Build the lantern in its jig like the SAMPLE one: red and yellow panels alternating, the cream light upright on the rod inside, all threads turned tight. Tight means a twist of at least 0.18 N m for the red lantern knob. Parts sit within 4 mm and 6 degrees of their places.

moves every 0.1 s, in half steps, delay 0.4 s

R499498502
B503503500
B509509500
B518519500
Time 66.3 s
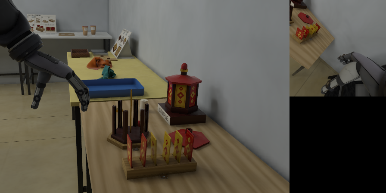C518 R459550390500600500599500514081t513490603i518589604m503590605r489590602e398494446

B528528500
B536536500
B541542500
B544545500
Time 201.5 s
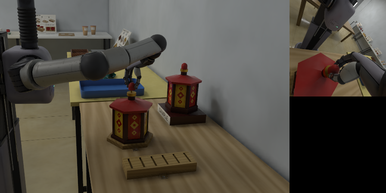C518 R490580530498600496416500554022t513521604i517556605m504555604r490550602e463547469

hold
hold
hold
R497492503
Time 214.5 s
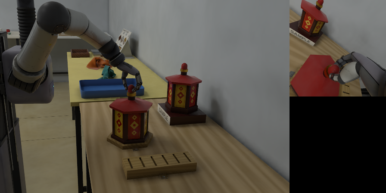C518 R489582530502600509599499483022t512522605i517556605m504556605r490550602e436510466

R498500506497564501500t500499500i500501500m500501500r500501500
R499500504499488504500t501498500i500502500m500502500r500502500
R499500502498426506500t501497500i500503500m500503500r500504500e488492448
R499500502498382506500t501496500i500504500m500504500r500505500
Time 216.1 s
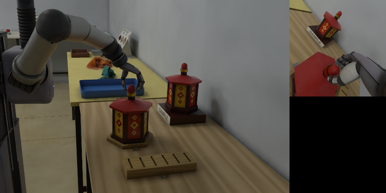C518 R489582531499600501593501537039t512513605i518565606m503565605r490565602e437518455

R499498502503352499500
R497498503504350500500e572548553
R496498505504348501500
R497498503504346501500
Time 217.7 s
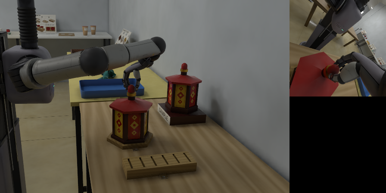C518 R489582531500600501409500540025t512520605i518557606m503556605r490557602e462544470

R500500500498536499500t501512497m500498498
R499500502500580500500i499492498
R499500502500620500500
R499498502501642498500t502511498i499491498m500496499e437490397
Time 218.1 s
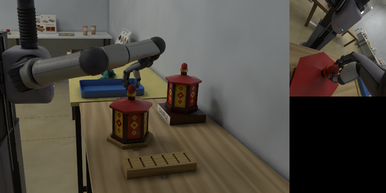C518 R489582531500600500408500540024t512518605i518556606m503553606r490550602e462544470

R499500502502650501500t502513497i499490497
R499500502503652499500t503514497i499489497
R499500502504650500500
R499498504504648500500
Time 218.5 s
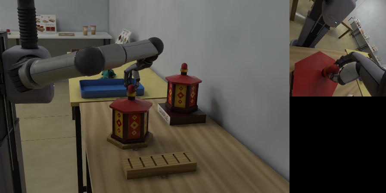C518 R489582531501600499425501567022t512520604i518555606m503554605r490548602e459543464

R499498504504644500500
R497498503504638500500
R497500503503636497500e452400537
R497500503501636496500
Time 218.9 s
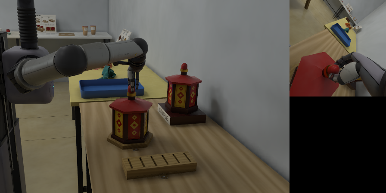C518 R489582531501600498496502600021t512520604i518555606m503553605r490548602e448539450

R499500504501638498500
R499500502501644498500e484402616
R499500502500650496500
R499500502500652496500e504432647
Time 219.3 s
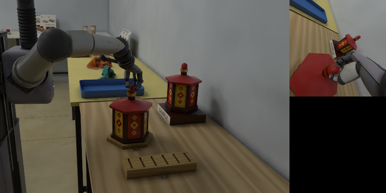C518 R490582531499600499566501575022t511520604i517555606m503553605r490548602e439527449

R499500502498654495500
R499500502499654497500e519474646
R499500504499654497500t505514496
R499500504498654499500
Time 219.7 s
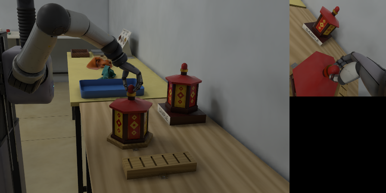C518 R489582530498600500598502520022t510520604i517555606m503554605r490548602e435511464

R498500506498640499500t504510498i500494498m500497499
R498498506497596501500t501502500i500499500m500499500
R500498506498538499500t500499500i500501500m500501500r500501500
R500498504498466499500t500498500i500502500m500503500r500503500
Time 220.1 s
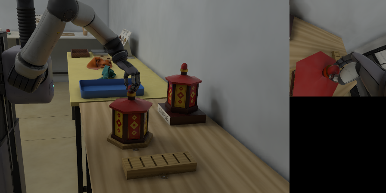C518 R490582530500600501582501442022t510520604i517555606m503553605r490548602e437505486

R500500504498410499500t500496500i500503500m500503500r500504500e478484445
R499498504498372499500t501495500i500506500m500507500r500508500
R499498504499356502500t501495500i500508499m501510499r500510500e476492384
R497498503499350502500t502497500r500510500
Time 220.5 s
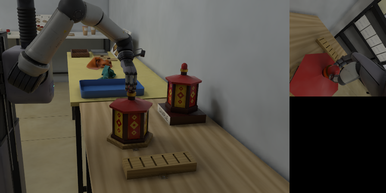C518 R489582530500600500526500404024t510519604i518556606m503555606r490548602e440507500

R497498503500348500500t502499500i500503500m501504500r500509500e486524356
R497500503500348500500r500506500
R497498503501350498500m500499500e499568350
R497500503501354498500m500499500
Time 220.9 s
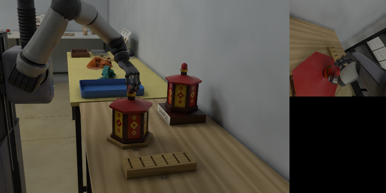C518 R490582530500600500573500431035t511514604i518562606m503561605r490556602e436504489

R497498503501360498500e520606375
R499498502501364496500
R502498501501366496500
R503500499501364496500
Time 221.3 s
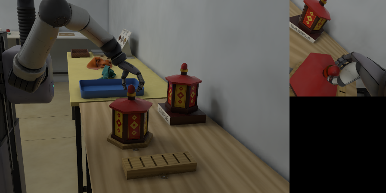C518 R490582531499600500600501506039t512513604i518565606m504566605r490565602e435509467

R502498501501360498500e551592483
R499498502501356498500
R497498501503352499500
R497498503503348499500
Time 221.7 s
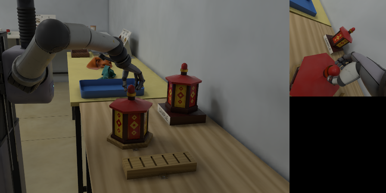C518 R489582531499600499570501571039t512513604i518565606m504565605r490565602e438525450

R497498503504348501500e577538579
R497498503504346501500
R497498503501348503500t500501500i500498499m500499500r500499500
R497498503502374501500t500505500i500494499m500495500r500495500
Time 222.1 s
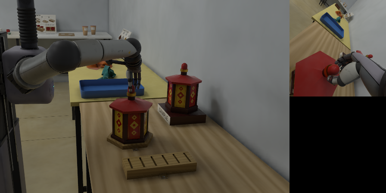C518 R489582531500600498503502600039t513513604i518565606m504565605r490565602e447537449

R497498503500416500500
R497498503500456500500t500505500i500496500m500495500r500495500
Rt500504500i500496500m500495500r500495500
Rt500504500m500495500r500495500
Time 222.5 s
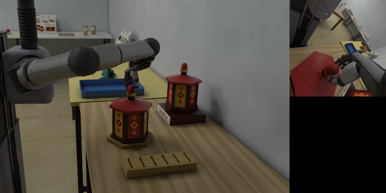C518 R489582530501600499429501571039t513514604i518564606m504565605r490565602e458542462

Rt500504500i500496500m500495500r500495500
Rt500499500i500501500m500495500r500495500
Rm500495500r500495500
Rt500504500i500499500m500500499
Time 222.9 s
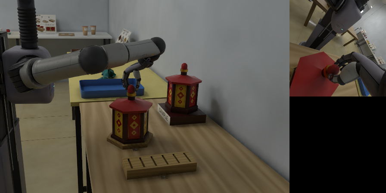C518 R489582531500600500409500541029t513518604i518559605m504560605r490560602e462543470

R499500502500528500500t501509498i500495499m500499499
R499500502500572500500t501510498
R499500502500614500500t500507498m500498499e456494413
R497500501500638500500t501508498m500497499
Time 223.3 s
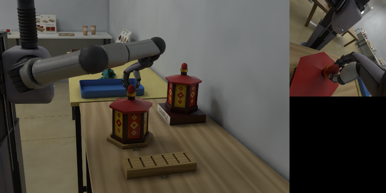C518 R489582531500600500408500540025t513518605i518558605m504554606r490553602e462542471

R497498501500648500500t501509498i499495499
R497498503502652501500t502511498i499494499e423478409
R499498504503652499500t503512498i499493499m500496499
R499498504504650500500t503513497i500492498
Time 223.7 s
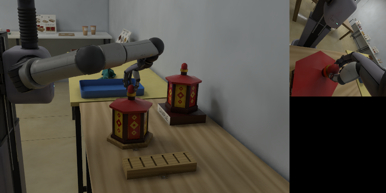C518 R489582531501600499423501564023t512521604i518557605m504555605r490551602e459542465

R498498506505644498500
R498498506505638498500
R496498505503634497500t503514496
R498498506503634499500
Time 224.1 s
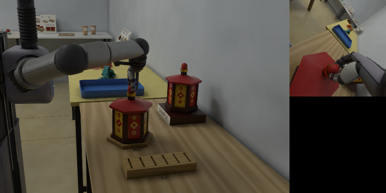C518 R489583531500600498482502598022t511521604i517557605m503554605r490551602e449538451

R499500504501634498500e459386598
R499500502501640498500
R502500501500646496500e482412639
R502500501500650496500
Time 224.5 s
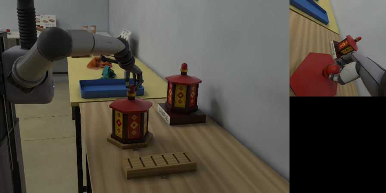C518 R489582531499600499563501578022t511521604i518556605m503554605r490551602e439526450

R502500501498652495500
R501500503497654497500e511474652
R501500503497654497500t505513497
R501500503498654499500e533514628
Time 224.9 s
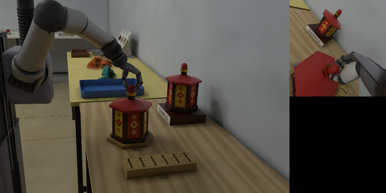C518 R489582531498600500599502516021t511521604i518556605m503554605r490551602e433509466

R501500503498648499500t504511498i499494499m500497499
R500500504497610501500t501504500i500498500m500499500
R500500506497560501500t499500500i500501500m500501500r500501500
R500500504497486501500t500498500i500502500m500502500r500502500e500500496
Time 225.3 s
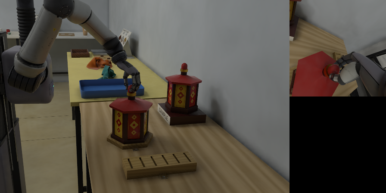C518 R489583530500600501579501439022t511521604i518556605m503554605r490551602e434503488

R501500503498424499500t501497500i500503500m500503500r500504500
R501498503498380499500t502496500i500504500m500504500r500505500e472478417
R499498502498360499500t502494500i500505500m500509500r500510500
R497498503500352500500i500505500r500510500e476496371
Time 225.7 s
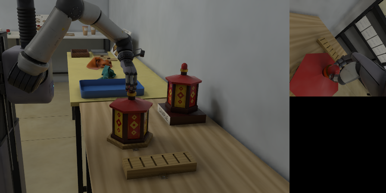C518 R489582530500600500527500404023t510520604i518557605m503555605r490551602e438506502

R497498503500348500500t501498500m500505500r500508500
R496498505500348500500e492534347
R496498505498350499500r500502500
R497498503498352499500e512580350
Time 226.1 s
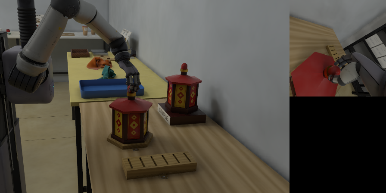C518 R490583531500600500568500427032t511516604i518561605m503560605r490557602e435503493

R497500503501356498500e525604360
R499498502501362498500
R500498500501366498500
R502498501501366498500
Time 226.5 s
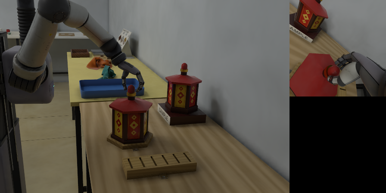C518 R490582531499600500599501489039t512514604i518564605m503565605r490564602e433506471

R502498501501362498500
R500498500503358499500e562592496
R500498500503352499500
R497498501504350500500
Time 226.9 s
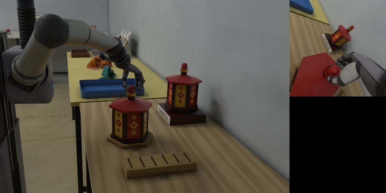C518 R489583531499600499574502568038t512514604i518564605m503565605r490565602e437522452

R497498503504346500500
R496498505504346501500
R497498503502346501500e570522604
R497498503502364501500t501505500i500495500m500495500r500495500
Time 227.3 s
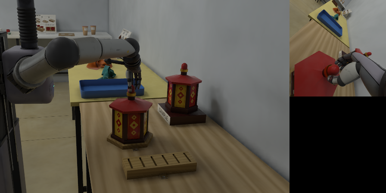C518 R489583531500600498509502600038t512514604i518564605m503565605r490565602e446536449

R497498503502404501500
R497500501499446502500t500505500i500495500m500495500r500495500
Rt500504500i500495500m500494500r500495500
Rt500504500i500495500m500495500r500495500
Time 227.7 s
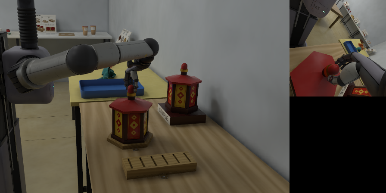C518 R489582531501600499434501575038t512514604i518564605m503565605r490565602e457541461

Rt500504500i500495500m500494500r500495500
Rt500499500i499500500m500494500r500494500
Rm500494500r500494500
Rt501505499i500496499m500499499r500495500
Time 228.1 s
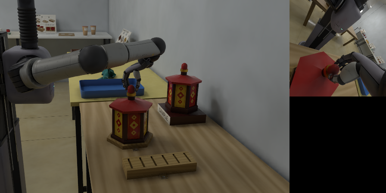C518 R489582531500600500409500542028t512519604i518559605m503559605r490559602e462542470

R499500502501516498500t501511498i500493499m501499499
R499500502501558498500t501513497i500492498m501499498
R499500502501602498500m501497499
R499500502500632500500e445490402
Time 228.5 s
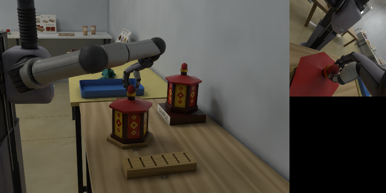C518 R489582531500600500409500541025t512519605i517558606m503554606r490552602e462542471

R499500502500646500500i500492498m500496499
R499498504502650501500t502512497i500491498m500495498
R499498504503652499500t503514497
R499500504504650500500i499490497e423456443
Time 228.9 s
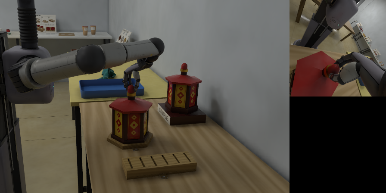C518 R489583531501600500420501560022t512521604i518557605m504555605r490550602e460541466

R499500504504646500500t503515496
R498498506504640500500
R498498506504636500500
R498498506503634497500
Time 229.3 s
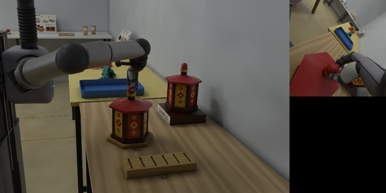C518 R489583531501600498486502599022t512521604i518556605m504554605r490550602e449538452

R499498504503634497500
R499500502501638496500
R501500503501644498500t506515496i499492498e469404644
R502500501499650497500
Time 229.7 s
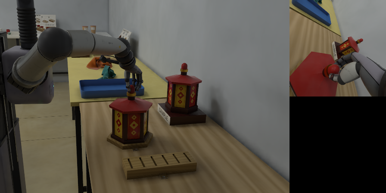C518 R489583531499600498559502581022t511521604i518555605m504554605r490550602e439526450

R501500503499652497500e495452659
R501498503499654497500
R500500504499654497500e520494645
R500500504499654497500
